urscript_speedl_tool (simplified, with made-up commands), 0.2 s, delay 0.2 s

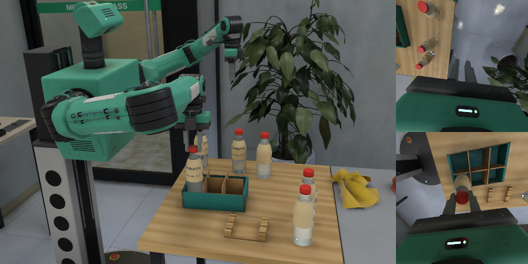R -34 506 1200, -1 100 -1, 98 1 -18, 30. L 128 373 1622, 0 100 0, 22 0 97, 15. Base. Camera 1493, -1 35 94, 100 4 0

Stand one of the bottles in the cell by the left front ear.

right: speedl(in_tool([0.001, 0.002, 0.052, 0.00, 0.00, 0.00]), a=5)
right: rq_move(199)
left: speedl(in_tool([0.000, 0.000, 0.000, 0.00, 0.00, 0.00]), a=5)
left: rq_move(221)
set_base([0.000, 0.000, 0.00])
